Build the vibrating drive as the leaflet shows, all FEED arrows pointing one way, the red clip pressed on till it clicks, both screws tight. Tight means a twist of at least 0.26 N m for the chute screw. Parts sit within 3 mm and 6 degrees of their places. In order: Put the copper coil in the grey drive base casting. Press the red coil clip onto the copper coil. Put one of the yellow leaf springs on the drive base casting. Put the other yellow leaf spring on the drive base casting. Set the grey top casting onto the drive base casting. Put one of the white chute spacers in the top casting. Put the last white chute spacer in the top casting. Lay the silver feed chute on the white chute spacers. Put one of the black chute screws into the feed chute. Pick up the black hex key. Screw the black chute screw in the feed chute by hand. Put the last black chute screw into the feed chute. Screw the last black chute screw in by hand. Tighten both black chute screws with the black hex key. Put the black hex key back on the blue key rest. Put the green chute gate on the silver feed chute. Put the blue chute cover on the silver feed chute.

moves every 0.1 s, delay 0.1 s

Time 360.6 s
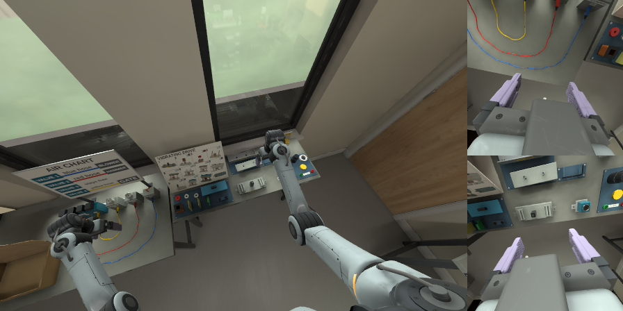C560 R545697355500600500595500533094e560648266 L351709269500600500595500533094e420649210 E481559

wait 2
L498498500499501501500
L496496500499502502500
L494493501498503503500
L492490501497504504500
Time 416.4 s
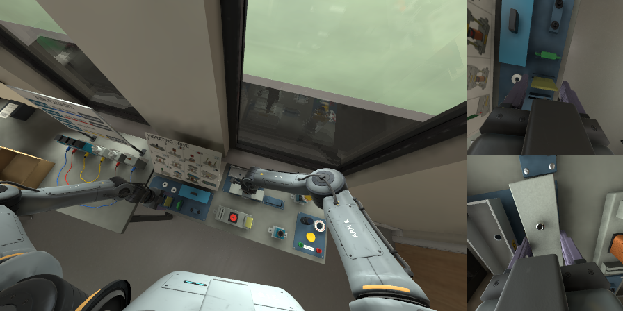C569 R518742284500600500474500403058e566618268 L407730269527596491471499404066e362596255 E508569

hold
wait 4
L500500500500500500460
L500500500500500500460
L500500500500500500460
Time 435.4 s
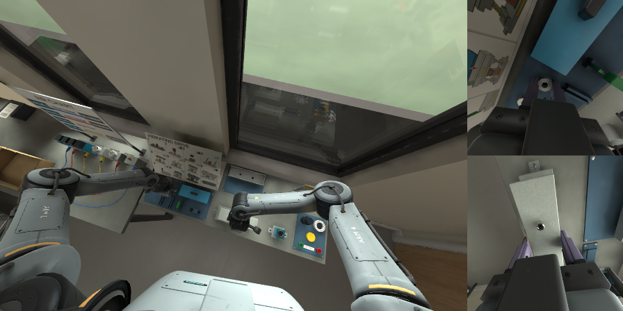C569 R504722246500600500529500596058e573626260 L408745287500600500505500400027e378609267 E508569

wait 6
L499500500
hold
hold
R500502500500500500528 L499500501
hold
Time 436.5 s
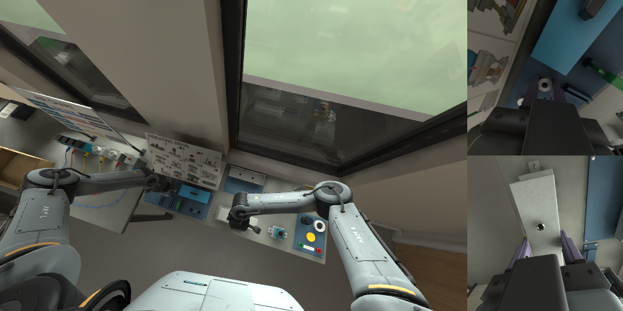C569 R505722246500600500529500596058e573626260 L408745287500600500505500400027e378609267 E508569

hold
hold
hold
R500500500
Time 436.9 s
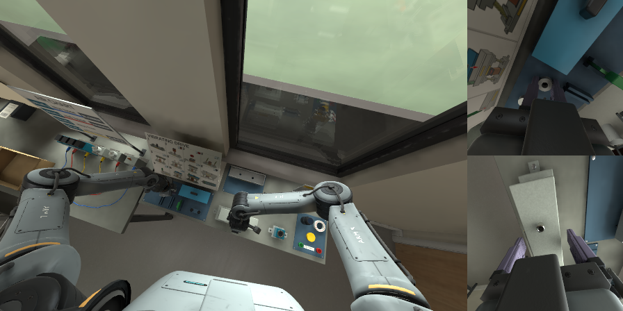C569 R504722246500600500529500596086e573626260 L408745287500600500505500400027e378609267 E508569

hold
hold
L500498499
L501487499
R500498500 L503475499
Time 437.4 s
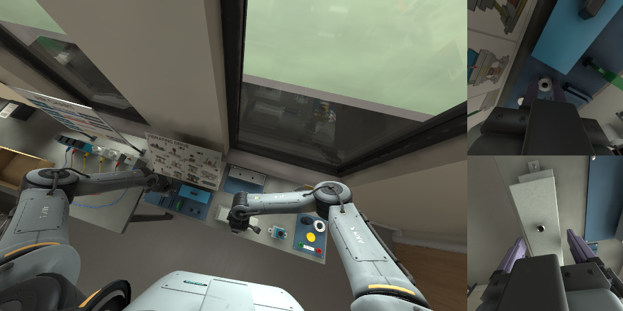C569 R504722246500600500529500596086e573626260 L408743287500600500505500400027e376607267 E508569

R500490500 L511464496
R500480501 L522458491
R501468503e499480516 L533461487
R502459506e494462529 L539467485500501500500
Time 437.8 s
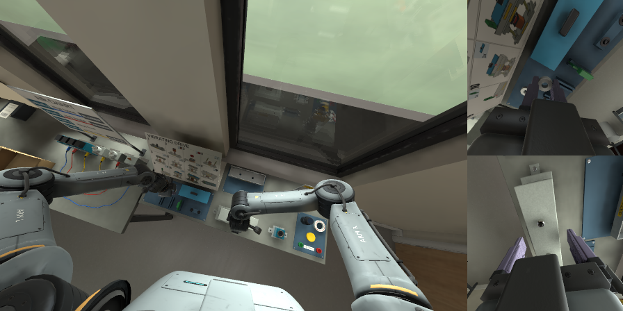C569 R504714247500600500529500596086e573622264 L417726283500600501505501400027e371599265 E508569

R505457517500500500500e494448534 L544473483500504500500
R507463529e501450527 L547478482499506500500
R510481540e510466514 L549483480499507500500
R512500547e514483504 L549486480500506500500e530511523
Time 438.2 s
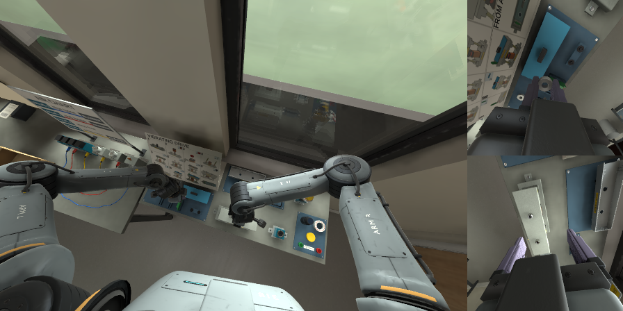C569 R507699259500600501529500596086e574602274 L437716275501600500497500400027e376601271 E508569

R512515549e512496498 L549488479500506500500e535513524
R512523549e508507495 L549489480500505500500e540516523
R511528546e502510495 L549491479500505500500e545518522
R511531544e495509497 L550493479499505500500
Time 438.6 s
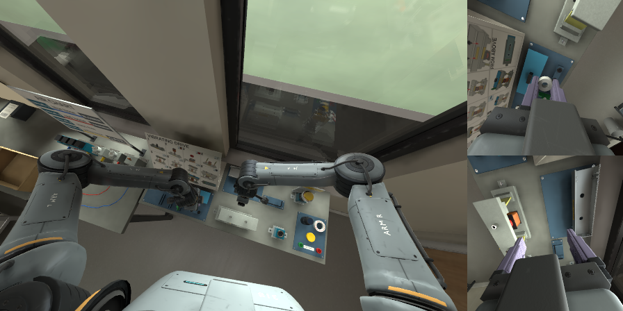C569 R513708280500600500529500596086e577603273 L459711266501600501489501401027e393607281 E508569

R510531544e489508499 L550493480499505500500
R511532543 L550493480500505500500
R510534541500501500500 L550494479500506500500
R509534538 L551495479500506500500e564508508
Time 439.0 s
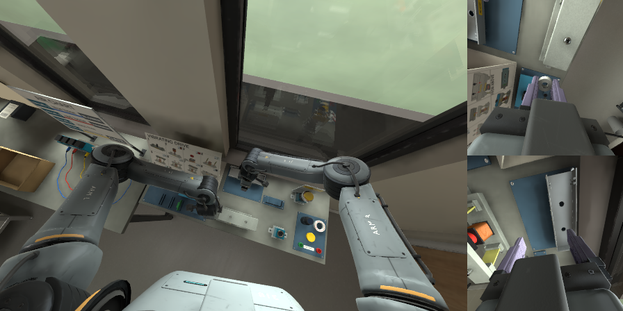C569 R517723299500600499530501595086e570608272 L481708256501600500480500402027e417615287 E508569

R506531529501500500500 L550495479500507501500e569498509
R504525518 L550496480500507500500e570491505
R502514508 L549499479500504500500e563495497
R500505502 L546502481500502500500e555498491
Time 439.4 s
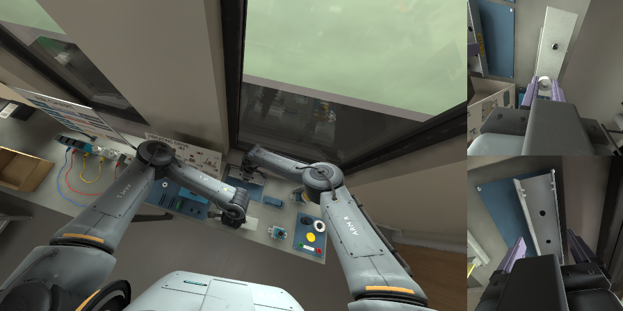C569 R520733308500600500530500595086e560614271 L503707247500600500472500404027e447613288 E508569

L533507486e541496491
L519511493e523499493
L507509498e508502496
hold
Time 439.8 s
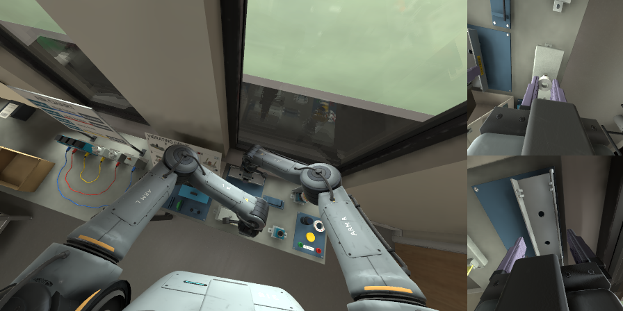C569 R520734308500600500530500595086e560614271 L513711243500600500471500404027e460613285 E508569

L499500500
hold
hold
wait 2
R500509499 L501505500
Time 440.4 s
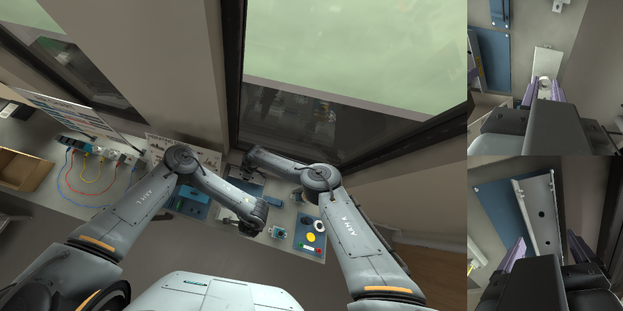C569 R520733308500600500530500595086e560614271 L513711243500600500471500404027e459613285 E508569

R500518499 L502510500
R499521498 L501510499
R499519500 L500509500
R500512501 L500509500
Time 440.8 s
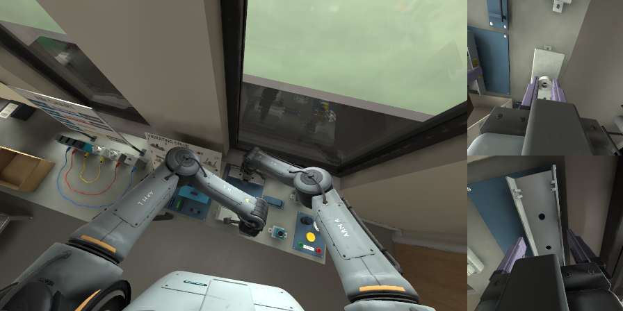C569 R520741308500600500530500595086e553620267 L514714243500600500471500404027e460615283 E508569

L500509500
L500505500
hold
hold
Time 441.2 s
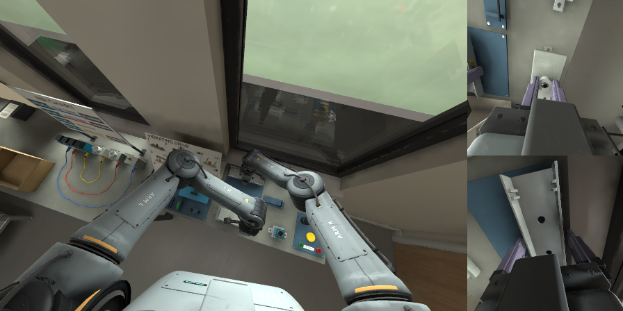C569 R520743308500600500530500595086e552621267 L514717243500600500471500404027e460616283 E508569

hold
hold
R500500499500500500460 L499501500500500500519
R500500499500500500460
R500500500500500500460
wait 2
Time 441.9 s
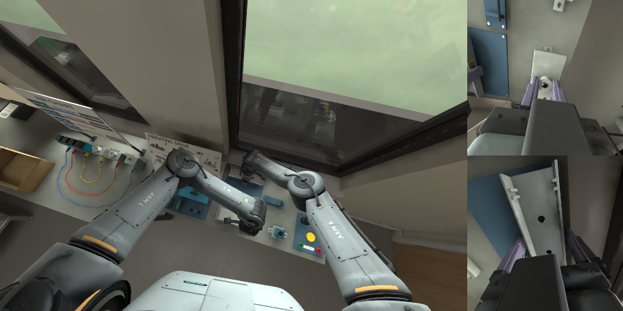C569 R520743308500600500530500595085e553621267 L514717243500600500471500404041e459616283 E508569

R500500500500500500460
R500500500500500500460
R500500500500500500490
R500500500500500500490
R500500500500500500490
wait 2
L500494500
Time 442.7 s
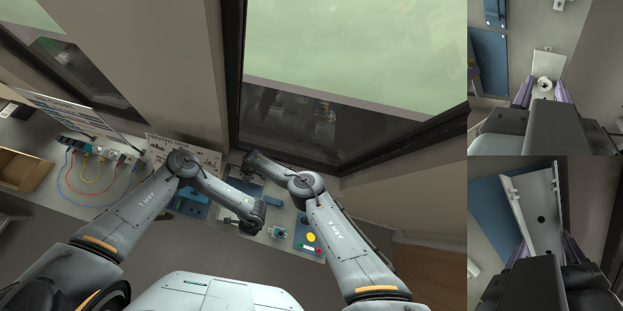C569 R520743308500600500530500595066e553621267 L514717243500600500471500404046e459616283 E508569

L499484500
L489477505
L474477512
L460484517e462483520
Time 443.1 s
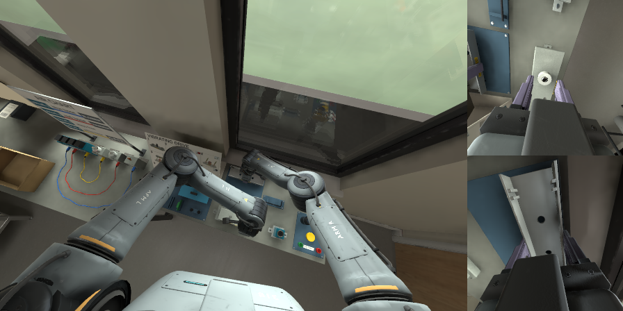C569 R520743308500600500530500595066e553621267 L510710244501600500471500404046e454612287 E508569

L453493520e454484517
L451501522e448488512
L450506521e446489508
L450509521
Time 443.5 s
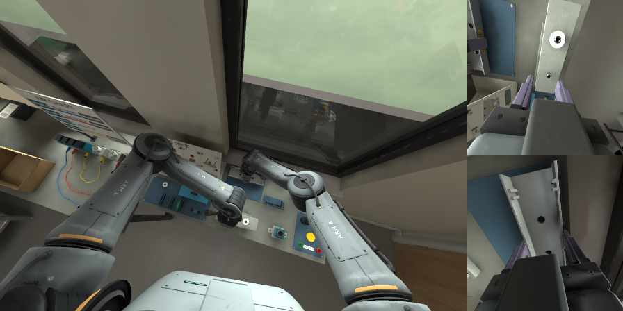C569 R520743308500600500530500595066e553621267 L490708254501600500471500404046e432606293 E508569

L451510521
L451511521
L452512521e442495486
L452513521e443497480
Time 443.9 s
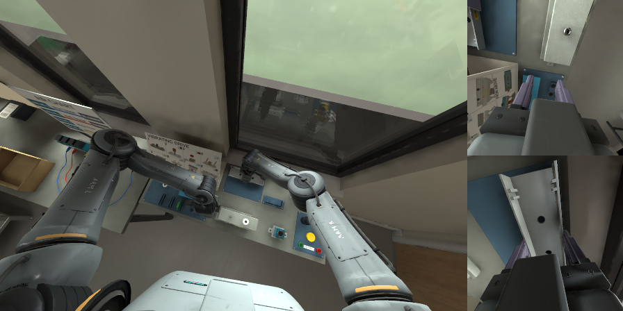C569 R520743308500600500530500595066e553621267 L468712263500600500471500404046e407602290 E508569

L451514520e446498475
L451514521e453496475
L452514521e461493478
L453514521e465496475
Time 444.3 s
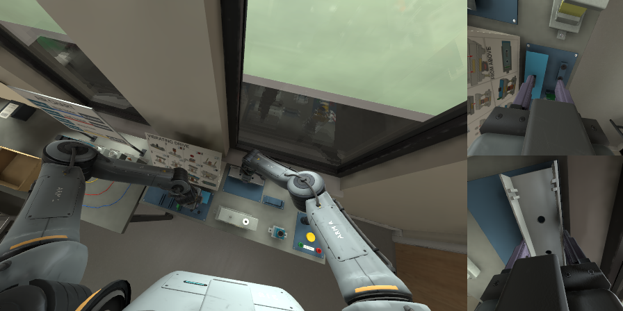C569 R520743308500600500530500595066e553621267 L446718273500600500471500404046e386600280 E508569

L452515521
L451515520
L453515521500500500500
L453516521
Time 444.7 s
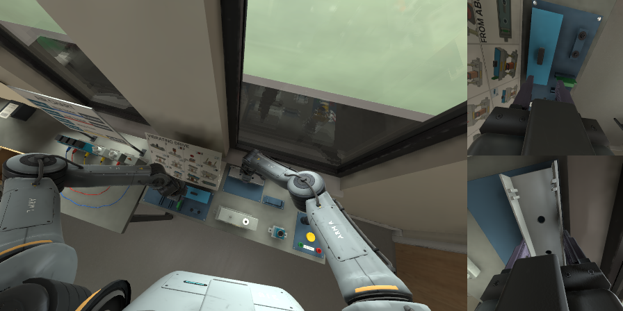C569 R520743308500600500530500595066e553621267 L425725282500600500471500404046e375598271 E508569

L453517521e488502486
L453517520
L454519519
L461519518
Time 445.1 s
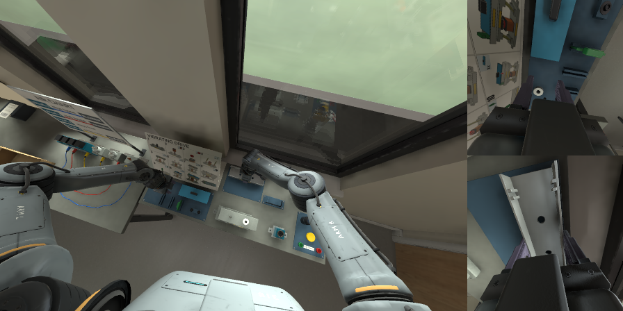C569 R520743308500600500530500595066e553620267 L404732291500600500471500404046e372599267 E508569

L472519513
L484515507
L494507503
hold
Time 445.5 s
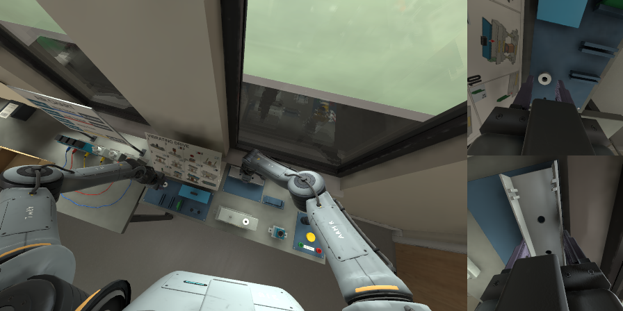C569 R520743308500600500530500595066e553620267 L393740296500600500471500404046e374603267 E508569

hold
hold
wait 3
L500505500
L500511499
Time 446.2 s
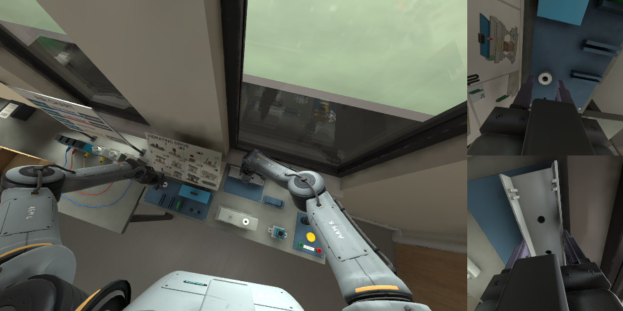C569 R520743308500600500530500595066e553620267 L393741296500600500471500404046e374604267 E508569

L501513499
L500512499
L500507500
L500503500
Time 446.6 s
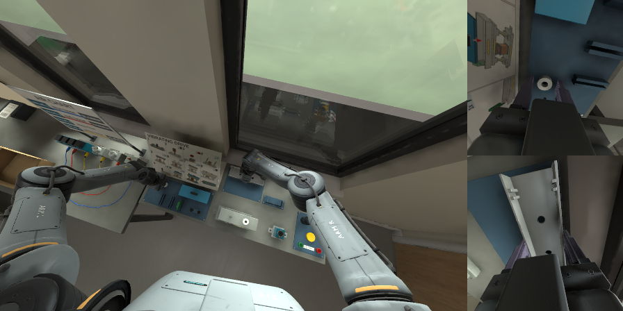C569 R520743308500600500530500595066e553620267 L393745295500600500471500404046e377607268 E508569

hold
L500500500
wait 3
L500500500500500501460
L500500500500500501460
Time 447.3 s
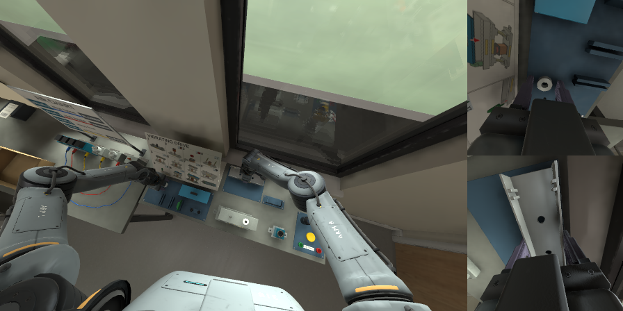C569 R520743308500600500530500595066e553620267 L393745295500600500471500404046e377608268 E508569

L501500500500500500460
hold
L500500500500500500460
L500500500500500500471
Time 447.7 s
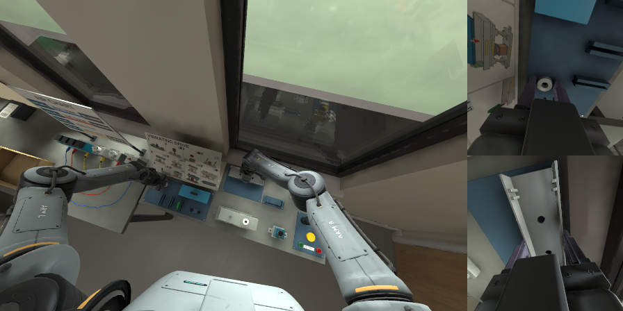C569 R520743308500600500530500595066e553620267 L393745295499600500471500404029e377608268 E508569

hold
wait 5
L505491498
L512481495
L523477489
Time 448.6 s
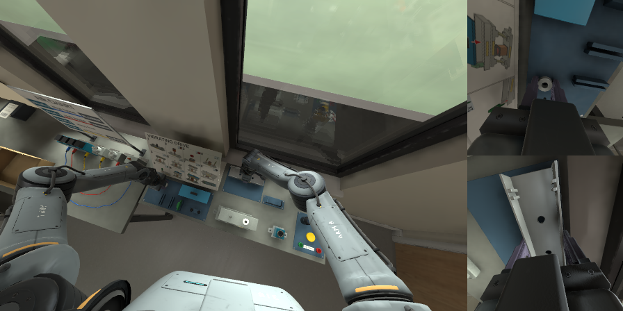C569 R520743308500600500530500595066e553620267 L395743295499600500471500404029e375605267 E508569

L535478484e494487501
L541479481e498489504
L542480481
L543481480
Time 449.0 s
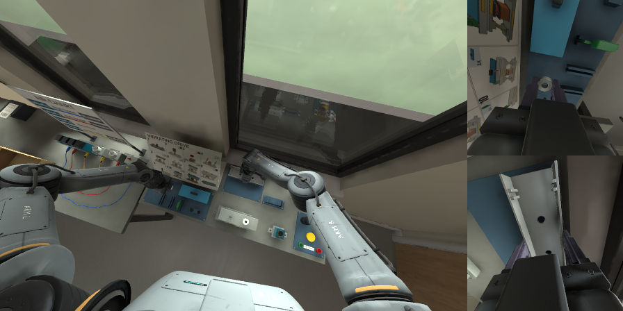C569 R520743308500600500530500595066e553621267 L410733288499600500471500404029e373600268 E508569

L544482480
L544483480
L544483481e515505513
L544483480e519506515
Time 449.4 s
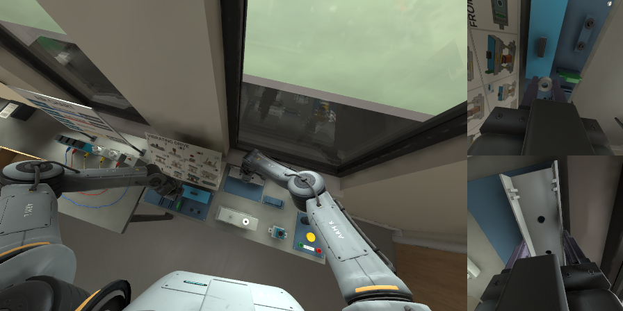C569 R520743308500600500530500595066e553620267 L430725279499600500471500404029e378602272 E508569

L544483480e522508515
L543484480e526510516
L544484481
L544484480
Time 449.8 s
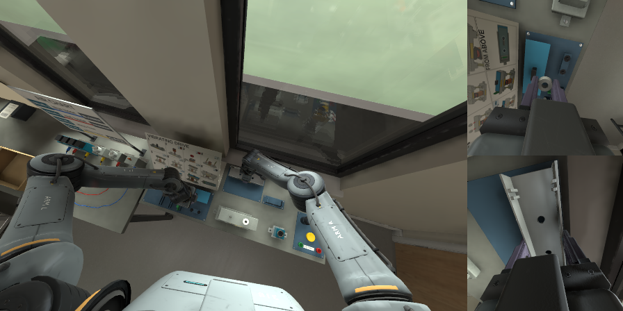C569 R520743308500600500530500595066e553621267 L449717270500600500471500404029e389606279 E508569

L544485479
L544486480
L545487480500500501500e550513515
L545487479e555512513
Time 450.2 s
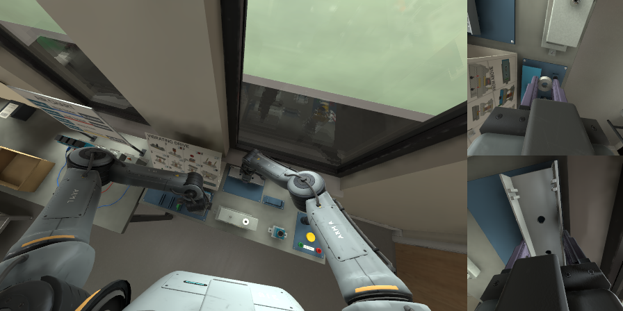C569 R520743308500600500530500595066e553621267 L469711261500600500471500404029e408613285 E508569

L546489480e559505513
L544493480e561499511
L541498482e560494508
L528506487e541498502
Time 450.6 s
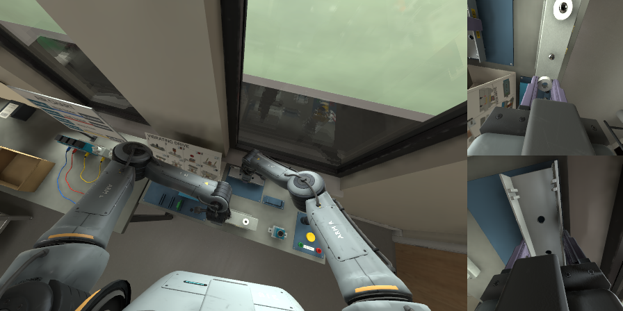C569 R520743308500600500530500595066e553621267 L489707252499600500471500404029e434613289 E508569

L514512493e518505497
L504510497e504505497
hold
hold
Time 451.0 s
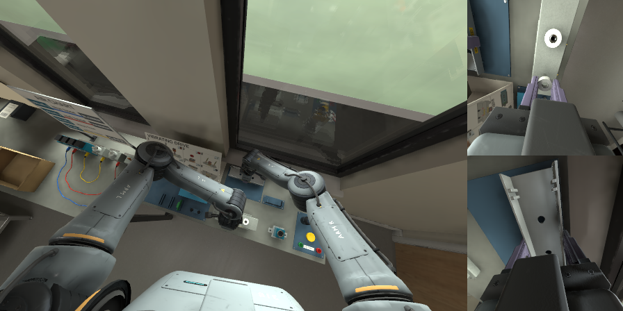C569 R520743308500600500530500595066e553621267 L495710249499600500471500404029e439614288 E508569

hold
hold
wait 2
L500505500
L501510500
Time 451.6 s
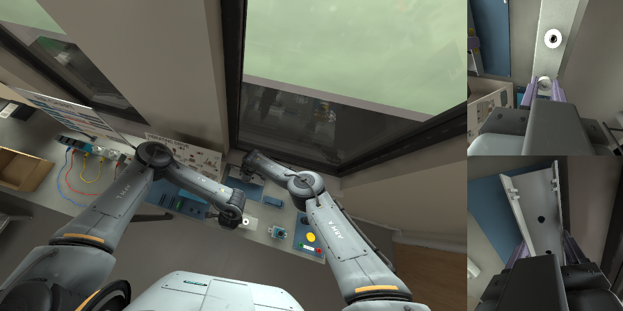C569 R520743308500600500530500595066e553621267 L494711249499600500471500404029e439615288 E508569

L501511500500501499500
L500509500
L499509501
L500509500
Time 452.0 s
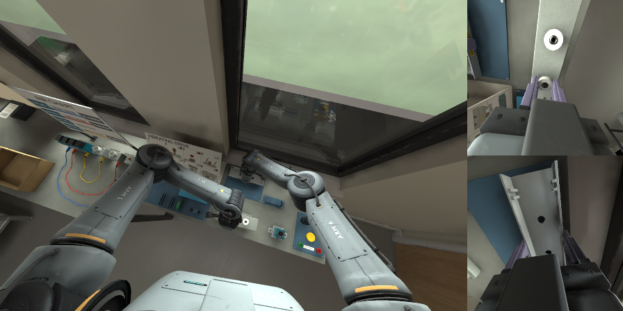C569 R520743308500600500530500595066e553621267 L495716249500600500470500404029e438617287 E508569

L500505500
hold
L500501500
hold
L500501500500499500514
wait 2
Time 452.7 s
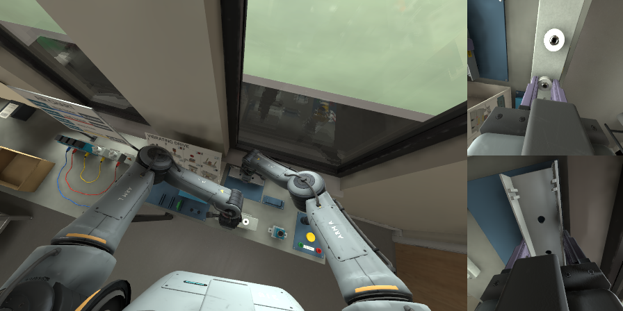C569 R520743308500600500530500595066e553621267 L495717249500600500471500404029e438617286 E508569

hold
hold
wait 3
L500498500
L499490500
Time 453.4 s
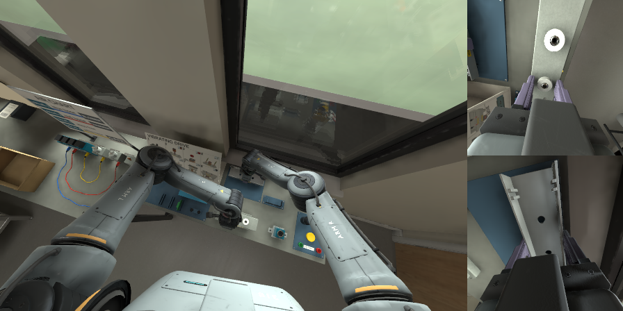C569 R520743308500600500530500595066e553621267 L495717249500600500471500404043e438617287 E508569

R500498500 L496482501
R500489499 L481480503
R499478496 L465484506
R497468485e534479512 L455493508e457485505
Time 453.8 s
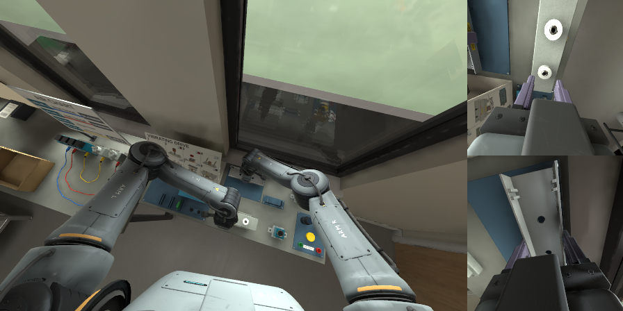C569 R520738307500600500530500595066e558618269 L486709250500600500471500404043e430613289 E508569

R495463470e538477510 L452502508e452486501
R495464461e535481506 L451507507
R494466457499499500500 L450509508
R492467455 L451512508
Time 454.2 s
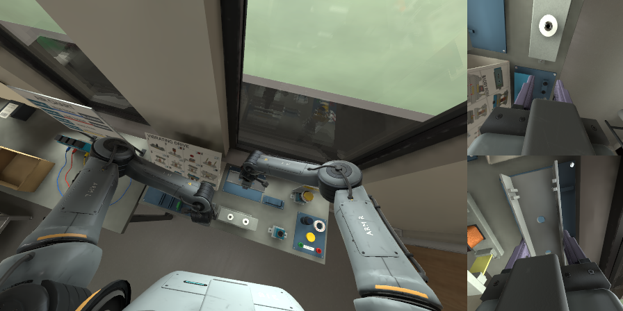C569 R517722291500600501530499596066e574609271 L465711254500600500471500404043e407607288 E508569

R492469455 L453516507e444496474
R493472454 L456522506e449500470
R493476454 L460528507e457504468
R494487463 L468536506e474508475
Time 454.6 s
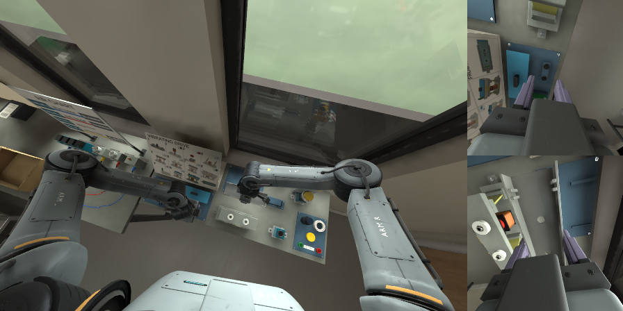C569 R514710271500600501529500596066e580607271 L446721257500600500471500404043e385607276 E508569

R496498474 L475540504
R498502486500499500500 L487536503e499515489
R500501495 L495527501e500516489
L499515500
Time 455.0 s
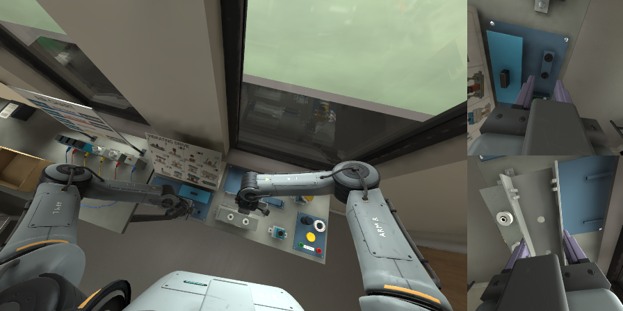C569 R512710264500600500528500596066e579608270 L438736258500600500471500404043e383613270 E508569

hold
hold
hold
hold
hold
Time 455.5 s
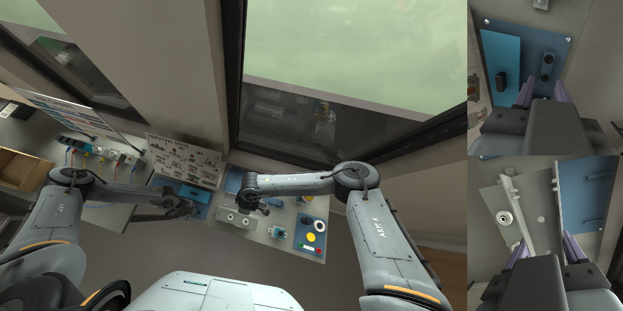C569 R513710264500600500528500596066e579608270 L438737258500600500471500404043e383614269 E508569

hold
R495499490 L500508500500501500484
R490499479 L500516500
R486499468e484509500 L500512499500500499500
R484499465e480509500
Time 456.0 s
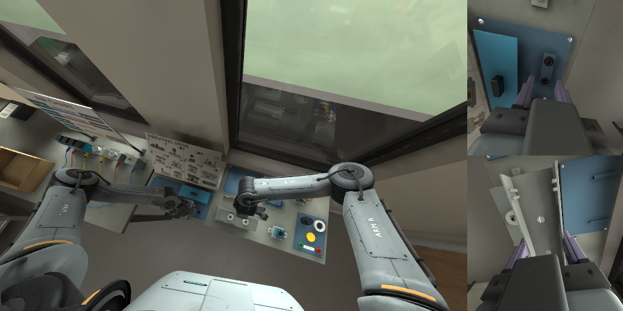C569 R509709256500600501529500596066e575611270 L438742258500600500470500404043e385616269 E508569

R486501471
R491504480499500500500
R496506490
R499507497 L500500500
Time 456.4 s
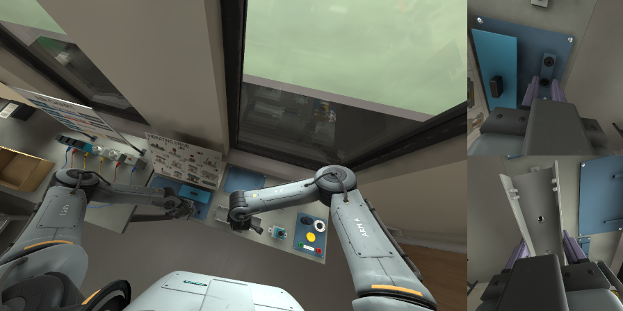C569 R504711246500600500529500596066e570615269 L438742258501600500471500404027e385616269 E508569

R500506500
R500505500
hold
hold
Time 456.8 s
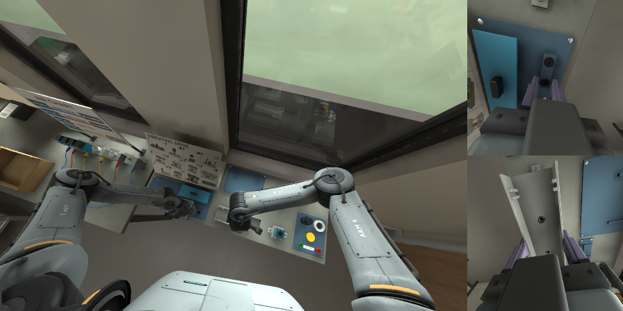C569 R504714246500600500529500596066e570616268 L438742258501600500471500404027e385616269 E508569

R499501500
hold
R499502500500500500516 L500500500500500500474
hold
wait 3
